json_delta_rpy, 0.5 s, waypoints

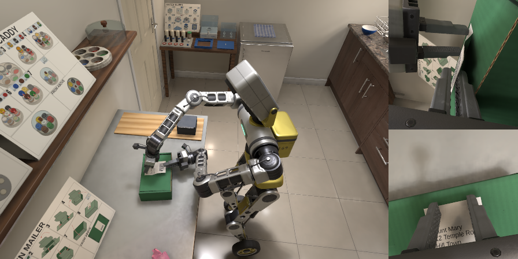R 606 5 95, 35 -1 -94, -3 -100 0, 36. L 502 4 98, 97 25 0, 0 0 -100, 8. Base. Camera 416 799 1156, -6 -70 -71, -100 9 0

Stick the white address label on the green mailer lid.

{"right": {"position": {"x": 0.1, "y": 0.0, "z": -5.0}, "rotation": {"roll": 0.1, "pitch": 0.3, "yaw": 0.0}}, "left": {"position": {"x": -48.4, "y": 2.0, "z": -10.0}, "rotation": {"roll": 0.1, "pitch": 0.3, "yaw": -0.1}, "grip": 0.08}}
